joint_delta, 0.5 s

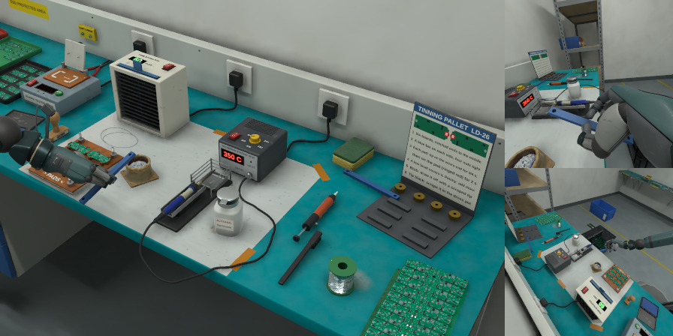R joints -56 60 75 -14 60, 474 673 94, -13 73 -67, 98 21 4, 3, tips 17 33 107, 19 58 108, 7 45 65. Torso joints 574. Base. Camera 1564 412 917, -70 39 -60, 49 87 0

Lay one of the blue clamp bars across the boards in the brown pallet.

R498496506496499497t499503498i501497498m500500499 B478500507
